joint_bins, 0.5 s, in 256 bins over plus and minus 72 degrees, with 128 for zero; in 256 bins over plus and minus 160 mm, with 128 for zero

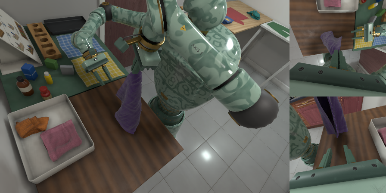R joints 87 67 -81 110 -67 72 -88, 447 -175 150, -14 81 -58, 99 13 -5, 38. L joints 134 17 -83 90 160 -112 97, 440 -7 369, -1 -22 -98, -32 -92 21, 2. Torso joints 229. Base. Camera 714 263 716, -51 -37 -78, -76 62 21

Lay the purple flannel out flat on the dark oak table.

137 117 122 144 108 91 193 88 128 128 128 128 128 128 128 0 128 128 128 128
